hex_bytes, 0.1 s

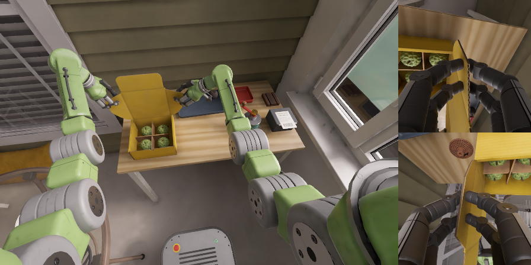R -96 595 604, -74 65 19, -12 15 -98, 0, tips 18 -7 147, 18 7 147, -18 7 146, -18 -8 146. L -391 572 560, 14 95 27, -30 -21 93, 0, tips 18 6 146, 18 -8 146, -18 -7 146, -18 7 146. Base. Camera 808, 0 83 56, 100 0 0

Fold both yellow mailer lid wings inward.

8068477F788680486EFFF8008008008008008008008008008008008008027BF7F67DE815745FFF800800800800800800800800800800800800800800800
